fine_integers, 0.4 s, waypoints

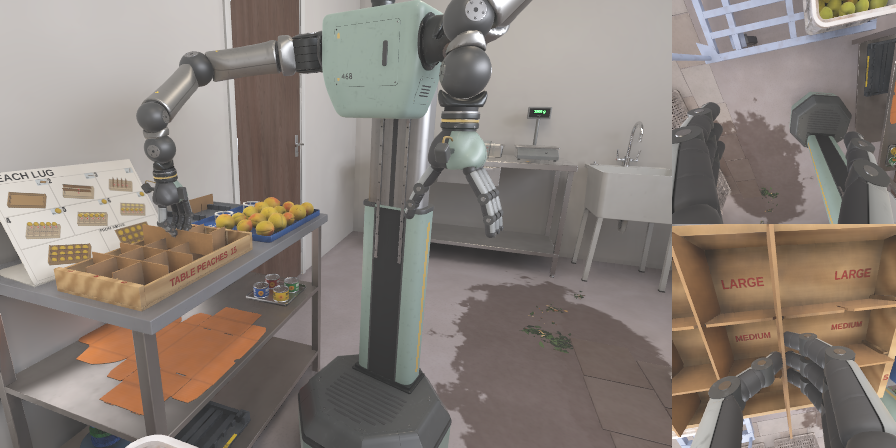R 475 -401 98, -12 -4 -99, -96 -25 13, 0, tips 0 -9 144, 23 6 146, 0 6 146, -23 6 147. L 431 365 256, 0 0 -100, 0 -100 0, 126, tips 0 76 145, 23 -74 147, 0 -74 147, -23 -74 147. Base. Camera 1071 576 421, -79 -55 -27, -58 81 2
47525,-40076,9761,24032,-18529,-1054,0,0,-865,14398,2303,640,14639,0,645,14648,-2303,648,14664,43130,36484,25559,31407,-2,-25,12610,0,7575,14485,2303,-7409,14652,0,-7409,14652,-2303,-7409,14652,0,0,0

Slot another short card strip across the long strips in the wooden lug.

47483,-40154,7088,24020,-18524,-1047,0,0,841,13461,2303,-352,14218,0,-338,14235,-2303,-292,14211,43126,36469,25560,31406,-7,-14,12610,0,7576,14485,2303,-7410,14652,0,-7410,14652,-2303,-7410,14652,35,3,-3
